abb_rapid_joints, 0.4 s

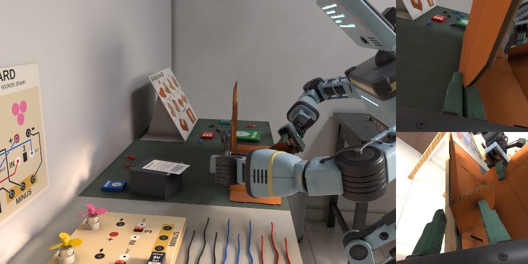R joints 103 62 -103 131 116 5 68, 423 -70 814, 34 91 -24, 57 0 82, 45. L joints 102 43 -79 72 -24 61 -93, 605 139 843, -1 -97 -22, -100 1 0, 3. Torso joints 303. Base. Camera 576 1238 1232, 12 -96 -26, -99 -13 1
T_ROB_R: MoveAbsJ [102.8,61.9,-103.3,130.5,115.9,5.3,68.1], vmax, fine, tool0;
T_ROB_R: g_MoveTo 45.2;
T_ROB_L: MoveAbsJ [101.7,43.3,-78.9,72.0,-23.7,61.1,-92.9], vmax, fine, tool0;
T_ROB_L: g_MoveTo 2.6;
Set_torso [303.2];
Set_base [0.0,0.0,0.0];

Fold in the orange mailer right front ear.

T_ROB_R: MoveAbsJ [75.7,67.1,-72.0,129.7,117.0,-8.8,62.8], vmax, fine, tool0;
T_ROB_L: MoveAbsJ [101.3,43.3,-78.8,72.2,-23.6,60.7,-93.3], vmax, fine, tool0;
T_ROB_L: g_MoveTo 0.3;
Set_base [0.1,-0.2,0.0];
